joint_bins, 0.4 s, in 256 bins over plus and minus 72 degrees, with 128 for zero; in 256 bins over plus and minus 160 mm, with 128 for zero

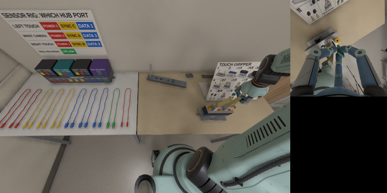R joints 41 13 115 -17 38 119, 322 -347 224, 0 -30 -95, -84 -52 16, 10, tips 0 -13 146, 11 7 146, -11 7 146. Torso joints 318. Base. Head 0 58. Camera 37 210 705, 53 0 -85, 0 -100 0

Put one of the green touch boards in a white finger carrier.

123 117 111 138 157 83 26 128 128 128 129 129 129 128 128 128 128 128 128 128 128 128
